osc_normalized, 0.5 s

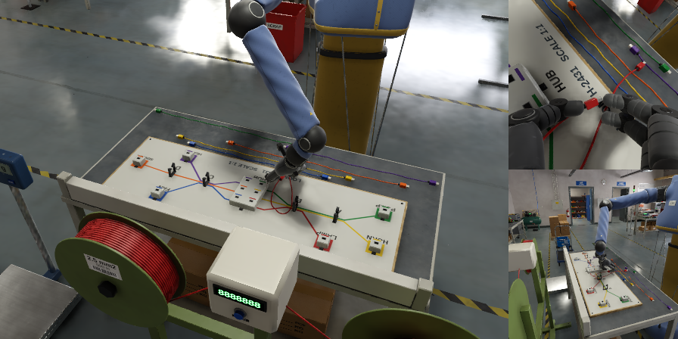R 656 -268 50, -54 -20 -82, -54 83 15, 27, tips 0 -26 159, 15 24 160, -15 24 160. Base. Camera 1975 -197 1184, -76 -10 -64, -13 99 0

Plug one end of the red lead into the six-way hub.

[-0.008, -0.001, -0.002, 0.002, -0.003, -0.268, 0.64, 0.000, 0.000, 0.000, 0.000, 0.000, 0.000, 0.000, 0.000, 0.000, 0.000, 0.000, 0.000]
